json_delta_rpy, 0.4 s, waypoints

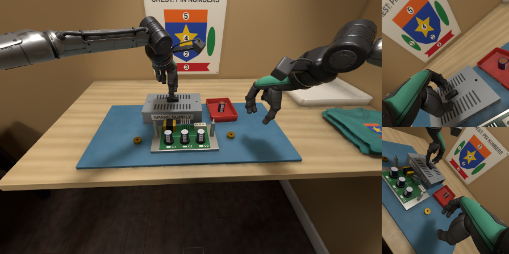R 499 -212 133, 1 -1 -100, 94 34 0, 38, tips 15 20 124, 24 73 125, 6 73 125, -10 40 66, -21 39 59. L 671 33 116, -1 -1 -100, -100 4 1, 32, tips 15 -23 124, 24 -71 126, 6 -71 125, -10 -40 64, -21 -39 59. Base. Head -3 33. Camera 151 -5 392, 76 -4 -65, -5 -100 1

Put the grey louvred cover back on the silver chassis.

{"right": {"position": {"x": -0.4, "y": 0.1, "z": -1.1}, "rotation": {"roll": -0.1, "pitch": 0.3, "yaw": 0.7}, "thumb": {"thumb_x": 0.7, "thumb_y": 0.5, "thumb_z": -0.8}, "index": {"index_x": 0.0, "index_y": 0.1, "index_z": 0.0}, "middle": {"middle_x": 0.0, "middle_y": 0.1, "middle_z": 0.0}, "ring": {"ring_x": 0.0, "ring_y": -0.3, "ring_z": -0.4}, "little": {"little_x": 0.3, "little_y": -0.1, "little_z": 0.1}}, "left": {"position": {"x": 6.1, "y": 1.7, "z": 0.0}, "rotation": {"roll": 0.1, "pitch": -0.6, "yaw": 0.3}, "thumb": {"thumb_x": 0.2, "thumb_y": 0.4, "thumb_z": 0.0}, "index": {"index_x": 0.0, "index_y": -0.1, "index_z": 0.0}, "middle": {"middle_x": 0.0, "middle_y": 0.7, "middle_z": 0.0}, "ring": {"ring_x": 0.0, "ring_y": 0.0, "ring_z": 2.0}, "little": {"little_x": 0.3, "little_y": 0.0, "little_z": 0.4}}, "base": {"forward": 0.1, "left": 0.6, "turn_left": 0.0}, "head": {"pan": -0.2, "tilt": 0.1}}
